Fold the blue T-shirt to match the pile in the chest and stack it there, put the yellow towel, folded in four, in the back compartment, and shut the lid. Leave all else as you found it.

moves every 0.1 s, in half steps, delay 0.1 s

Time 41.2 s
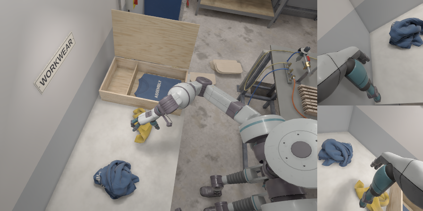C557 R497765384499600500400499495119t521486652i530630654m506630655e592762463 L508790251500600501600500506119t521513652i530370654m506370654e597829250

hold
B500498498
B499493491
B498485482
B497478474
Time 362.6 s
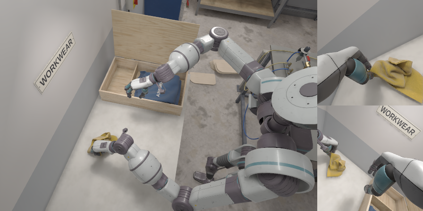C557 R482742427477597502403477501045t521525653i530590655m505591655e605693505 L431787356480598501598520495000t522449652i528426655m506431653e551784286

R537500504 L500438513500500506500
R535502504497502503500 L501438511502500507500
R530502504499500504500 L502440511502502507500e484488499
R526502505498498506500 L505438510501504511500
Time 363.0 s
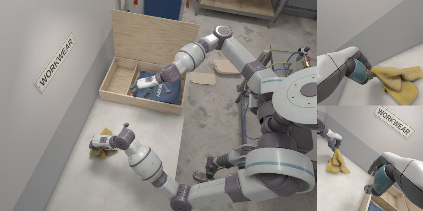C557 R489743428474597501403474502045t521525653i530590655m505591655e612694508 L431774359475597502597525494000t522449651i528426655m506431653e548781287

R521502505499496508500 L509434510500504513500
R520502505499496508500 L512436508502506513500t504471487
R518504504499494508500 L514434509502506513500
R516504503499494508500 L514436507502506513500
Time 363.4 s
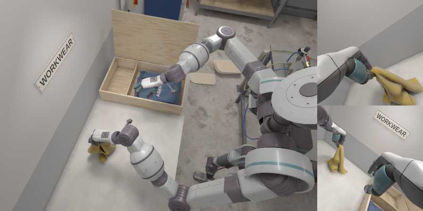C557 R493743429468595500405468499045t521525653i530590655m505591655e619696510 L433759360466594503593535491000t522448652i528426655m505431653e546779286

R516504503499494508500 L514434509502506513500m501510496
R515504505499496508500 L513434506502504511500
R515506505499496508500 L513434506502504511500e489488494
R517506506499494508500 L514436509502506513500e490488492
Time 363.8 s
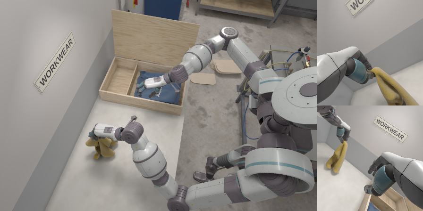C557 R496744430462593498407462496045t521525653i530590655m505591655e625699512 L435745362457590506589543488000t522448652i528426655m506431654e544777286

R518504504499494508500 L514436509502506513500e489488494
R516504503499494508500 L514436509502506513500m501510495
R515504505499494508500 L514434507504506514500
R513504505499494508500 L513436506504506514500
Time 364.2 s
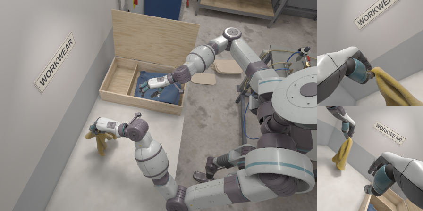C557 R499744431457590496410457491045t521525653i530590655m505591655e631700514 L438731364449585510584552485000t522448652i528425655m506431654e542775285

R513506505499496508500 L513436505502504513500
R515506501499496508500 L515438501502504511500
R513506500497496508500 L515438499502504511500
R511506499497496508500 L515440499502502511500
